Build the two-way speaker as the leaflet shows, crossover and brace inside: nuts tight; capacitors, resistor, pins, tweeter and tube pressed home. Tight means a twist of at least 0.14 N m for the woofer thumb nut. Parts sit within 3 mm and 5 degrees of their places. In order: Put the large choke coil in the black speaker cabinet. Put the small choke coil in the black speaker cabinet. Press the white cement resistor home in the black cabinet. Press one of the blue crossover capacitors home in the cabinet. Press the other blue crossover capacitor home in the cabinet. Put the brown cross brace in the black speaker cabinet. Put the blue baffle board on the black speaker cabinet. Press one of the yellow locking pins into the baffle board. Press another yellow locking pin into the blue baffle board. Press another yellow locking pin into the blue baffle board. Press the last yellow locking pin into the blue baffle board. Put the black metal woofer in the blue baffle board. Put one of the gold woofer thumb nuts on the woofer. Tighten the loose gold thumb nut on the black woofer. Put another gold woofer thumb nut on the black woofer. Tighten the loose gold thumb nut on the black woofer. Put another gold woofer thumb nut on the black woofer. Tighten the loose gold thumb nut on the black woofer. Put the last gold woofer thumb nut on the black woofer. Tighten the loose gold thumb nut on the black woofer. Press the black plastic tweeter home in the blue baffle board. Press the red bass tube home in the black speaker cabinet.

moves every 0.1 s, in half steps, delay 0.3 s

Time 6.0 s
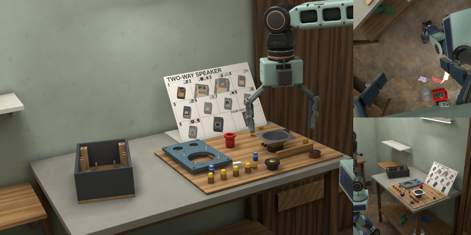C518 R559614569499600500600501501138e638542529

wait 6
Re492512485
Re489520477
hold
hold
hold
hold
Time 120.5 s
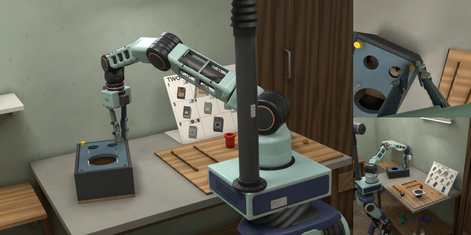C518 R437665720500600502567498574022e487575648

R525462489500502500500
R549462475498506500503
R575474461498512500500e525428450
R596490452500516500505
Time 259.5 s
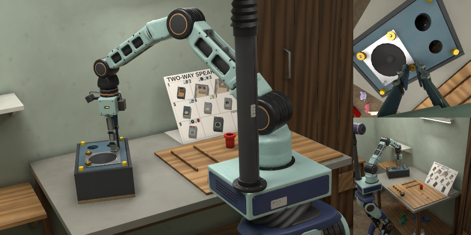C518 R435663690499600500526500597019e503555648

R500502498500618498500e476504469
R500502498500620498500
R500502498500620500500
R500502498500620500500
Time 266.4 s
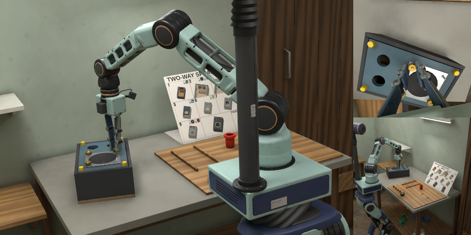C518 R436663690500600500560501420019e494556634

R496502499500616500500
R496502499500596500500
R496502501500572500500
R496502501500540500500
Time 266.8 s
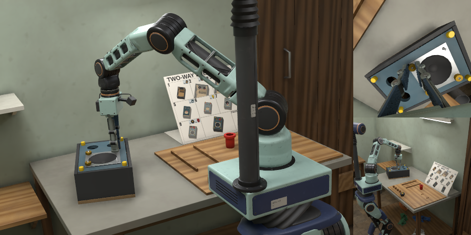C518 R436663690500600501476501403019e490558628

hold
hold
hold
R498502500500500500510
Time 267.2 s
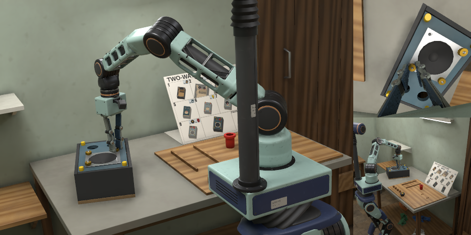C518 R436663690500600501435501424019e487560625

R498502500500500500506
hold
R500500502500498500500
R500496502500472500500
R500492500500424500500
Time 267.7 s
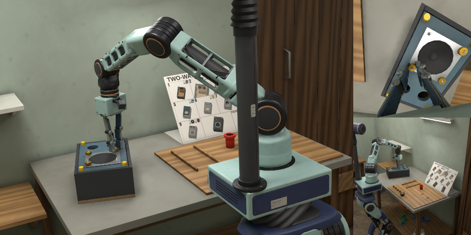C518 R435663690500600501435501424025e487560625

R500492500500392500500
R500494502500382500500
R500498502500382500500
R500500500500380500500
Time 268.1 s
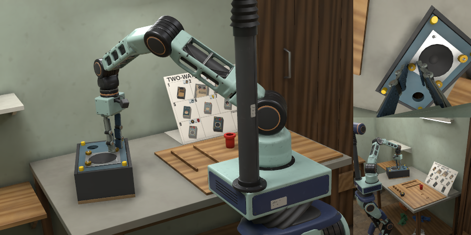C518 R435663690500600501456501410026e488559627

R500500500500382500500
R500498500500380500500e515494520
R500500500498380500500
R500500500498380500500
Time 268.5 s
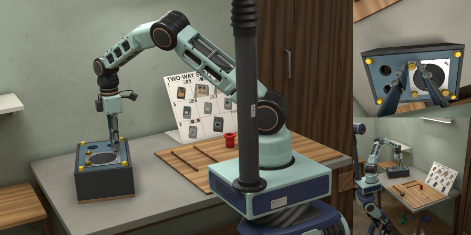C518 R435662690500600501552501415026e494556634

R500500500500382500500
R500500500500382500500
R500500500500382500500
R500500500500382500500
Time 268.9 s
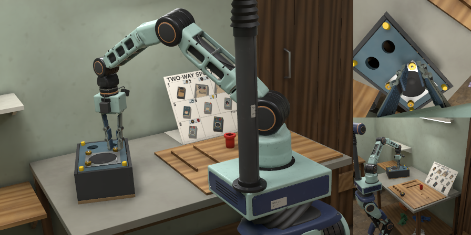C518 R435662690500600500599500488026e497555639

R500500498500382500500
R498500500500380500500
R500500500500382500500
R500502500500382500500
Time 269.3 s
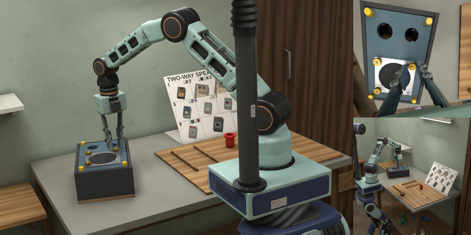C518 R435662690500600501572500570026e501554644

R500502500500382500500
R500502500500382500500
R500504500500392500500
R500506500500414500500
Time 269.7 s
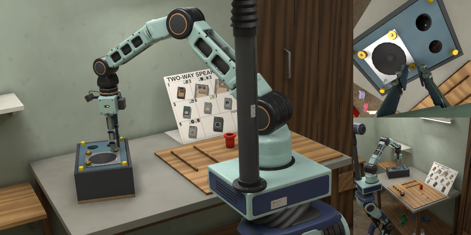C518 R435662689499600501501499600026e504554648

R500506500500444500484
R500504498500476500500
hold
hold
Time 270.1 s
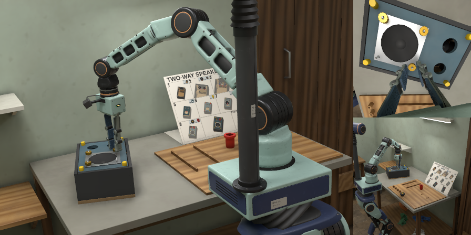C518 R435663689499600501431499572026e507555654

hold
hold
hold
hold
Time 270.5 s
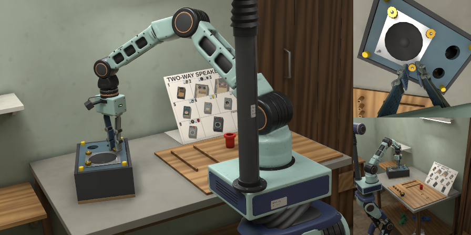C518 R435663689499600501423499564020e507556654

R500500500500550500500
R500502500500598500500
R500502500500618500500
R500502500500620500500
R500502500500620500500
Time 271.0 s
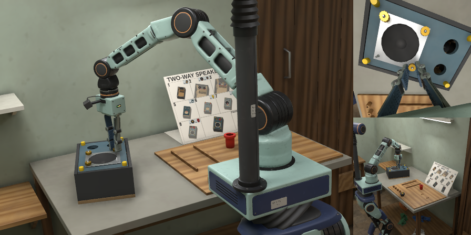C518 R435663689499600501441499581019e507555653

R500502500500618500500
R500502500500618500500
R500500500500620500500
R500500500500620500500
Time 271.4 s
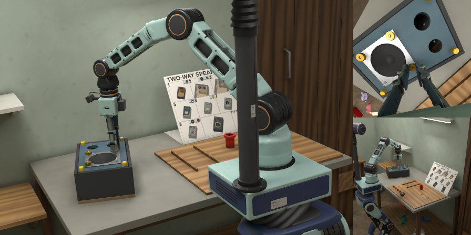C518 R435663690500600501537499593019e502555647

R500500498500618500500
R500500498500618500500e478504469
R500500498500616500500
R500500498500620500500
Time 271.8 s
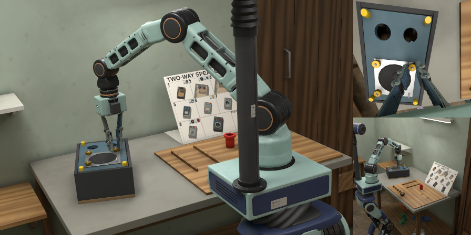C518 R435663690500600501592500539019e499555642

R500500498500618500500
R500500498500618500500
R498500498500620500500
R498500498500620500500
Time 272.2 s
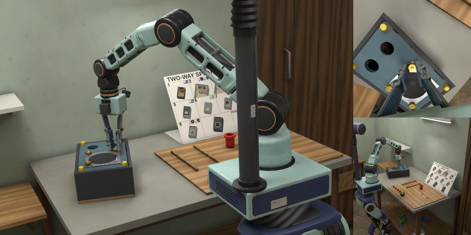C518 R435663690500600500589500454019e495556636

R498500498500618500500
R498500498500604500500
R498500498500588500500
R500502500500554500500
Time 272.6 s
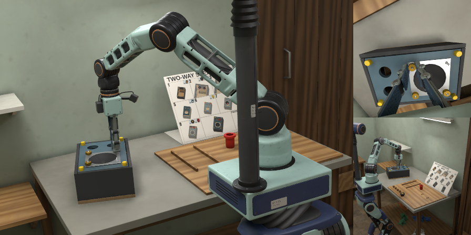C518 R435663690500600500520500402020e491557631

R502502500500520500500
hold
hold
R502500498500500498510
